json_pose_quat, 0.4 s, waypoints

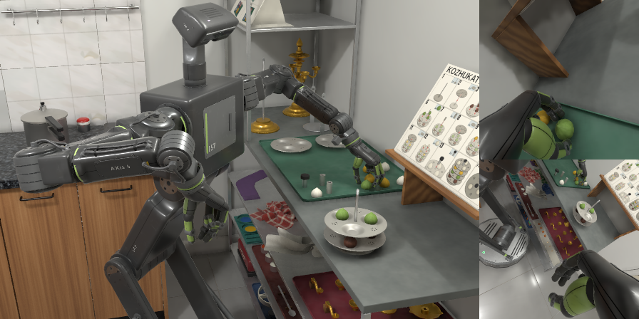R 278 -377 224, -7 -22 -97, 26 94 -23, 18, tips 15 31 124, 23 63 126, 6 63 125, -10 40 66, -21 39 60. L 381 493 28, 3 0 -100, -100 -4 -3, 39, tips 15 -21 124, 24 -74 125, 6 -75 125, -10 -40 66, -22 -39 60. Base. Camera 864 -1191 800, -47 80 -37, 86 50 -1
{"right": {"position": [0.278, -0.377, 0.224], "rotation": [0.019, -0.133, -0.984, 0.114], "gripper": 0.018, "thumb": [0.015, 0.031, 0.124], "index": [0.023, 0.063, 0.126], "middle": [0.006, 0.063, 0.125], "ring": [-0.010, 0.040, 0.066], "little": [-0.021, 0.039, 0.060]}, "left": {"position": [0.381, 0.493, 0.028], "rotation": [0.007, -0.721, 0.693, -0.010], "gripper": 0.039, "thumb": [0.015, -0.021, 0.124], "index": [0.024, -0.074, 0.125], "middle": [0.006, -0.075, 0.125], "ring": [-0.010, -0.040, 0.066], "little": [-0.022, -0.039, 0.060]}, "base": [0.000, 0.000, 0.000]}

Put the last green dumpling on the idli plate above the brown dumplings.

{"right": {"position": [0.278, -0.378, 0.223], "gripper": 0.017, "thumb": [0.015, 0.032, 0.124], "ring": [-0.010, 0.041, 0.066]}, "left": {"position": [0.380, 0.493, 0.024], "rotation": [0.008, -0.724, 0.689, -0.010], "gripper": 0.028, "thumb": [0.015, -0.025, 0.124], "index": [0.024, -0.067, 0.125], "middle": [0.006, -0.069, 0.125], "little": [-0.021, -0.039, 0.060]}}
